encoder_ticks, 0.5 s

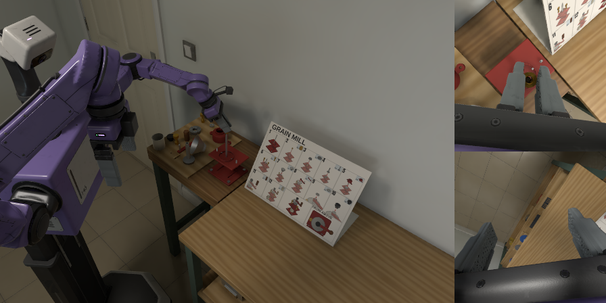R joints 170 39 55 85 38 -162 114, 354 -233 601, 0 0 -100, 0 100 0, 94. L joints 108 83 76 119 53 81 15, 524 360 250, 50 -1 -86, -1 -100 0, 19. Torso joints 842. Base. Camera 606 -742 1085, -6 75 -66, 100 7 -1
3981,2490,2674,3019,2485,201,3345,94,3281,2998,2918,3403,2650,2972,2214,19,842,0,0,2048

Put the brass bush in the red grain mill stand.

3980,2491,2674,3019,2485,201,3344,94,3210,2994,2855,3401,2606,2840,2304,10,842,0,0,2048
